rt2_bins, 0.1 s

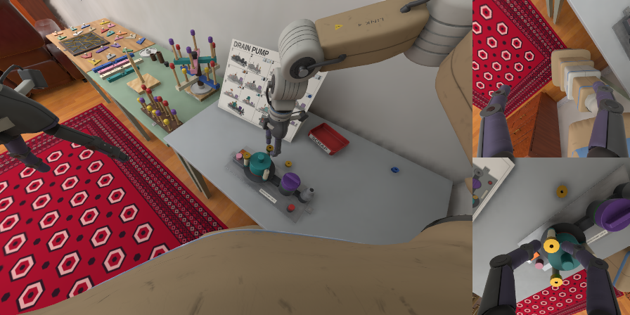R 373 -197 121, 1 0 -100, -100 -1 -1, 31, tips 0 -24 146, 0 24 146. L 269 239 310, 0 0 -100, 0 -100 0, 126, tips 0 75 146, 0 -74 147. Base. Camera 68 -40 565, 53 -6 -84, -15 -99 -2

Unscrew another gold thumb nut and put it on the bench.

0 128 128 128 128 128 87 192 128 128 128 128 128 128 128 128 128 128 128 128 0 128 128 128 128 128 128 128 128 128
